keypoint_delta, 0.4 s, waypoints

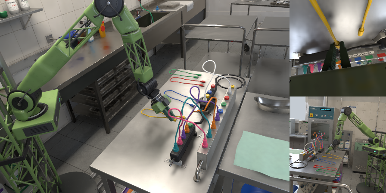R 69 790 985, 53 77 -35, 55 1 84, 13. Base. Camera 829, -6 53 85, 99 12 0

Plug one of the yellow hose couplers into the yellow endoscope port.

R482440586514517563485518548 B500500500
